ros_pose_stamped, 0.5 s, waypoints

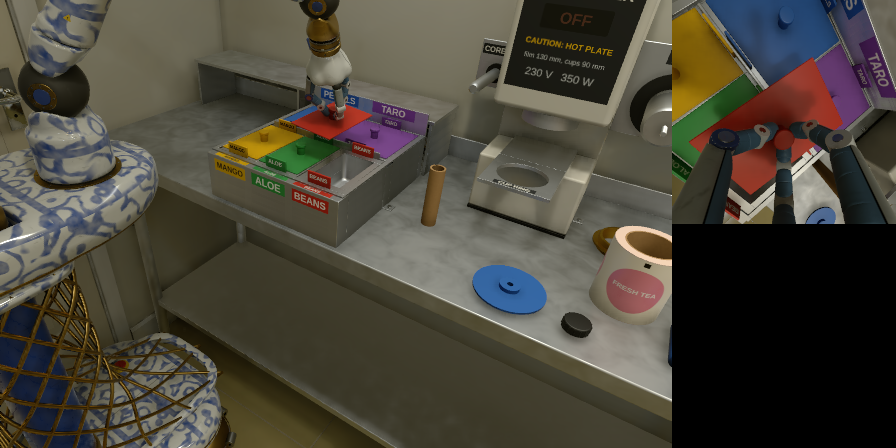R 460 -348 1065, 35 6 -94, 41 -90 10, 14, tips 0 -16 146, 13 8 146, -12 6 146. Base. Camera -358 -887 1425, 70 44 -56, 56 -83 5
pose: {position: {x: 0.4603, y: -0.3477, z: 1.0648}, orientation: {x: 0.960, y: 0.218, z: 0.178, w: 0.011}}
gripper: {position: 0.0136}
thumb: {thumb_x: 0.0000, thumb_y: -0.0158, thumb_z: 0.1456}
index: {index_x: 0.0134, index_y: 0.0077, index_z: 0.1459}
middle: {middle_x: -0.0116, middle_y: 0.0065, middle_z: 0.1457}
base: {forward: 0.0000, left: 0.0000, turn_left: 0.000}

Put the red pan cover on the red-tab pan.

pose: {position: {x: 0.3950, y: -0.4159, z: 1.0569}, orientation: {x: 0.955, y: 0.253, z: 0.149, w: 0.033}}
gripper: {position: 0.0151}
thumb: {thumb_x: 0.0000, thumb_y: 0.0081, thumb_z: 0.1316}
index: {index_x: -0.0163, index_y: -0.0103, index_z: 0.1230}
middle: {middle_x: 0.0164, middle_y: -0.0104, middle_z: 0.1228}
base: {forward: 0.0001, left: 0.0002, turn_left: 0.000}
